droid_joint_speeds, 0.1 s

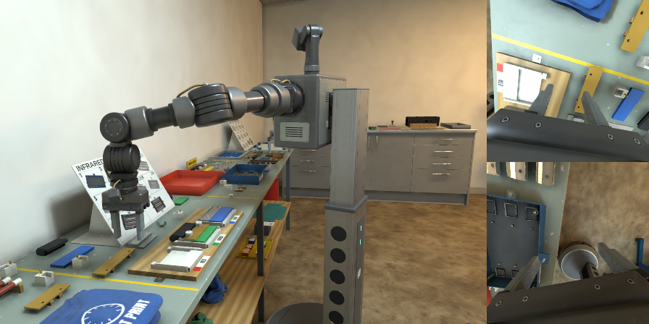R joints 113 65 -128 119 -71 1 9, 404 -443 151, 1 0 -100, -75 -66 -1, 110. L joints 95 94 -109 65 -77 6 -6, 248 784 111, 1 0 -100, 93 38 1, 55. Torso joints 829. Base. Camera -476 1339 461, 53 -83 -18, -85 -53 -2

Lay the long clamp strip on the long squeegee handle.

[0.13, 0.17, 0.01, 0.31, -0.10, -0.09, 0.14, 0.00, 0.05, 0.20, 0.08, 0.12, -0.03, -0.06, -0.09, 0.50, 0.000, 0.174, 0.000, 0.01]
